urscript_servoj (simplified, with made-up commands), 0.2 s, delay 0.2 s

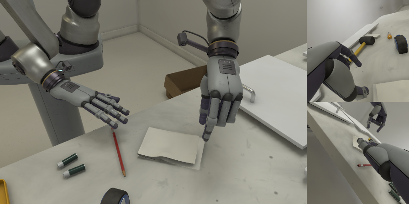R joints -47 65 114 8 -40 -19, 427 215 745, 19 24 -95, 58 75 31, 33, tips 61 115 82, 34 159 105, 6 170 111, -22 161 106. L joints 29 40 70 42 34 -70, 616 465 849, 19 -23 -95, -97 11 -22, 28, tips 16 -17 137, 26 -86 138, 5 -36 99, -11 -31 88. Camera 1000 293 1222, -79 12 -60, 18 98 -4
right: servoj([-0.8140, 1.1324, 1.9959, 0.1348, -0.6941, -0.3371])
right: rq_move(174)
right: set_thumb([0.061, 0.115, 0.082])
right: set_index([0.034, 0.159, 0.105])
right: set_middle([0.006, 0.170, 0.111])
right: set_ring([-0.022, 0.161, 0.106])
left: servoj([0.5030, 0.7020, 1.2233, 0.7361, 0.5892, -1.2172])
left: rq_move(188)
left: set_thumb([0.016, -0.017, 0.137])
left: set_index([0.026, -0.086, 0.138])
left: set_middle([0.005, -0.036, 0.099])
left: set_ring([-0.011, -0.031, 0.088])

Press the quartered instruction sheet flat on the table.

right: servoj([-0.8064, 1.0708, 2.0770, 0.1707, -0.6850, -0.3499])
right: set_thumb([0.061, 0.115, 0.081])
right: set_index([0.033, 0.159, 0.105])
right: set_middle([0.005, 0.171, 0.110])
right: set_ring([-0.022, 0.161, 0.105])
left: servoj([0.5109, 0.6895, 1.2168, 0.7338, 0.5836, -1.2193])
left: rq_move(174)
left: set_thumb([0.017, -0.013, 0.137])
left: set_index([0.026, -0.089, 0.138])
left: set_middle([0.005, -0.036, 0.098])
